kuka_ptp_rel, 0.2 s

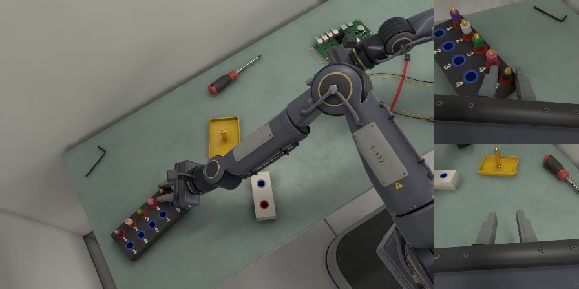R joints 23 79 57 93 110 -20 -21, 538 113 107, 23 80 -55, 96 -27 0, 30. L joints -7 81 -76 91 156 16 90, 528 594 52, 40 70 -58, 87 -50 0, 26. Torso joints 541. Camera 157 481 966, 41 -8 -91, -50 -86 -15

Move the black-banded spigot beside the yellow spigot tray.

L: GRIP(2.1)
